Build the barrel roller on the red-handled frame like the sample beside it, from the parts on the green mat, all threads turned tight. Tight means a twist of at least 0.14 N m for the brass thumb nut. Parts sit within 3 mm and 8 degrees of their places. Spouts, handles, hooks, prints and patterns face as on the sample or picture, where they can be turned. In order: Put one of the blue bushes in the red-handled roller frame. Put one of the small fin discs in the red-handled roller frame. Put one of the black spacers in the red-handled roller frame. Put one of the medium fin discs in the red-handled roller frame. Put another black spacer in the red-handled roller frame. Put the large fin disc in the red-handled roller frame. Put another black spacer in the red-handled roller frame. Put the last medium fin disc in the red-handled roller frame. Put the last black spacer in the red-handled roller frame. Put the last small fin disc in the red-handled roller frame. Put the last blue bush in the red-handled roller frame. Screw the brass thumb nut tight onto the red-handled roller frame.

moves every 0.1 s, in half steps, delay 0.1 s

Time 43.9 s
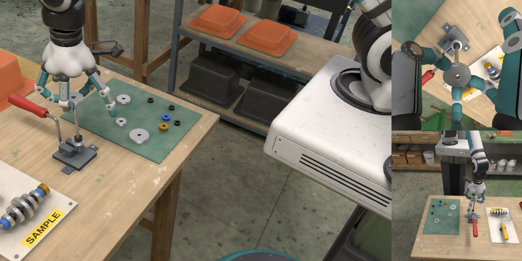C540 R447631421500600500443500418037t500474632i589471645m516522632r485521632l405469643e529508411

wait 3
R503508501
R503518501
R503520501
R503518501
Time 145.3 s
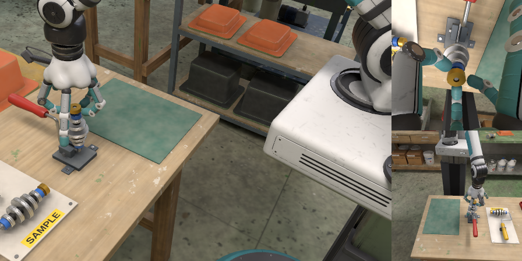C540 R447639421500600500590500543033t500475632i602467638m514520632r485520633l397467637e526512412

R504498498498394501500l494498495
R503498501500396500500
R503498501500396500500i502499498
R503498501500394500500i503499497
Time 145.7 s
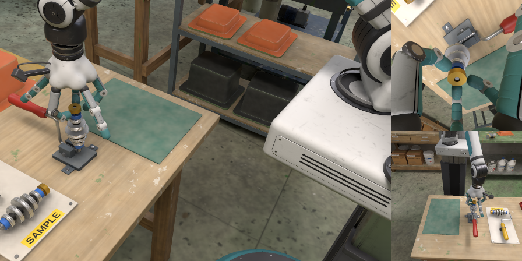C540 R447639421500600500535500594034t500475632i611464631m515520632r485520633l388464630e526512412

R503498501500394500500
R503498501500394500500
R503498501498396501500
R503498501498396501500
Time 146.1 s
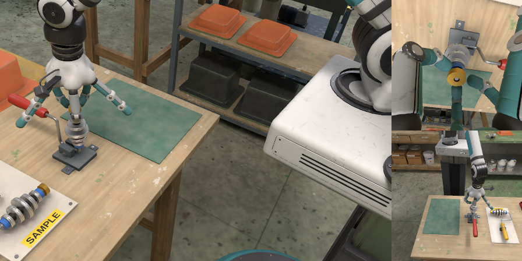C540 R447639421500600500458500591034t500475632i612463630m515520632r485520633l387463629e526512411

R503496501500394500500
R504496500500394500500
R504498500500394500500
R503498501500396500500
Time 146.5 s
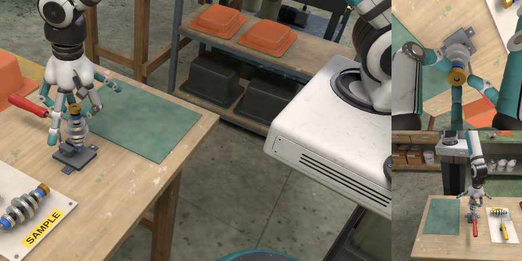C540 R447639421500600500406500535034t500475632i612464630m515520632r485520633l387463629e526512412

R503498501500396500500
R502498499500394500500
R503498501500394500500
R503498501500396500500
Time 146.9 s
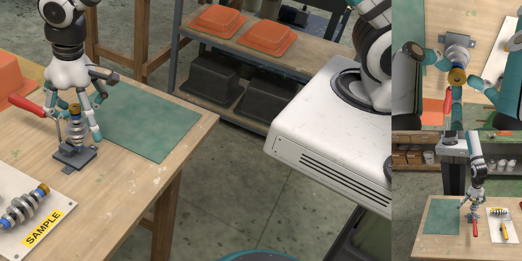C540 R447639421500600500409500459034t500475632i612464630m515520632r485520633l387463629e526512412

R503498501500396500500
R503498501500394500500
R503496501500394500500
R504496500500394500500
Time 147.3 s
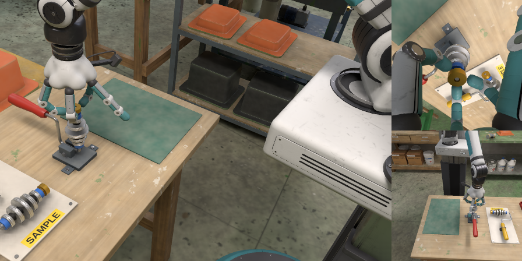C540 R447639421500600500465500407034t500475632i612464630m515520632r485520633l387463629e526512412

R504498498498398501500
R502498499498418501500
R503498501500440500500
R503498501500468500500
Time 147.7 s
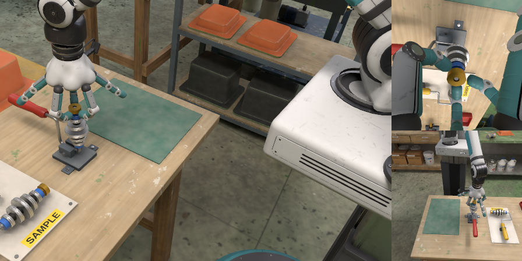C540 R447639421500600500535500406034t500475632i612464630m515520632r485520633l387463629e526512412

R503498501501490502500
hold
R504496500500500500500
hold
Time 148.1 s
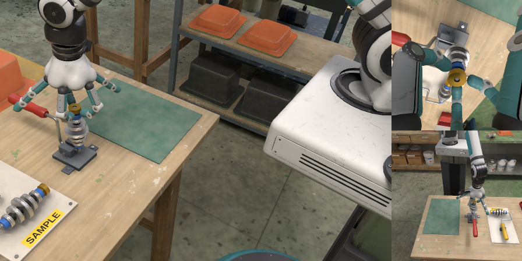C540 R447639421500600500548500412034t500475632i612464630m515520632r485520633l387463629e526512412

hold
Rt500501500i501500499m499499500r501499500
R503498501500502500500t500505500m497496500r503496500
hold
Rm497496500r503496500
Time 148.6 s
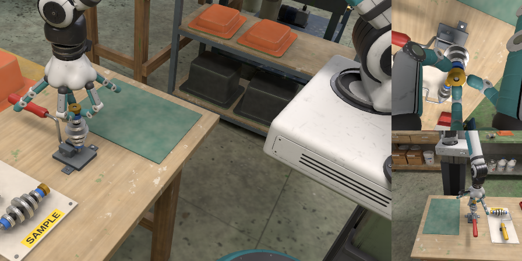C540 R447639421500600500548500412031t500477632i611464631m514519632r486519633l387463629e526512412

R503498501500502500500t500504500m497496500r503496500
R503498501500506500500t500500499m499499499r501499499
R503498501501526502500t500503498i500500499m498498497r502497497l503501503
R503498501501550502500t500505496i497501503m497496496r503495496l506502505
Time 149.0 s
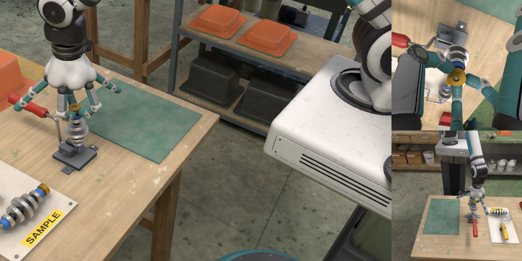C540 R447639421500600500546500411024t500480633i611464631m512516633r488516634l387463629e526512412

R503498501500576500500i494502505r503495496l506502505
R503498501500594500500t500506497i494502505m496495497r503494497l506502505
R503498501500602500500i494502504r503494496l506502505
R503496501500606500500i495502504l506502505
